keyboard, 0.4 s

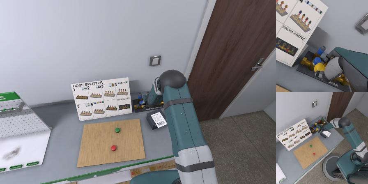R 45 826 645, -14 99 8, -1 -8 100, 13, tips 16 29 124, 15 68 125, 6 45 63. Base. Camera 928, 0 73 69, 100 0 0

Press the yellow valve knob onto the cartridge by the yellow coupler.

> d42 r4 w46 e4 x13
